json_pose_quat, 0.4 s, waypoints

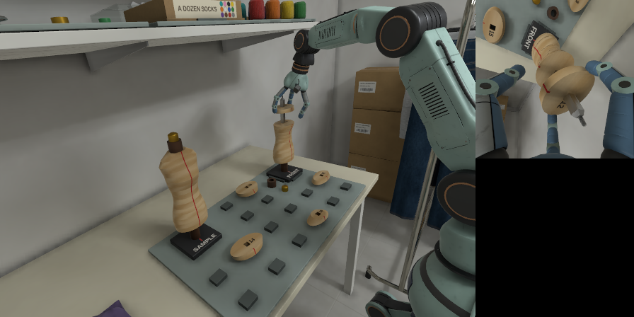R 575 -123 315, 32 6 -95, 93 16 32, 105, tips 0 -58 148, 55 26 147, -56 27 147. Base. Camera -63 650 569, 72 -55 -41, -64 -76 -10
{"arm": {"position": [0.575, -0.123, 0.315], "rotation": [0.103, 0.636, 0.754, 0.127], "gripper": 0.105, "thumb": [0.000, -0.058, 0.148], "index": [0.055, 0.026, 0.147], "middle": [-0.056, 0.027, 0.147]}, "base": [0.000, 0.000, 0.000]}

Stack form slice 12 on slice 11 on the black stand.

{"arm": {"position": [0.575, -0.122, 0.266], "gripper": 0.101, "thumb": [0.000, -0.065, 0.148], "index": [0.052, 0.028, 0.148], "middle": [-0.052, 0.028, 0.148]}}
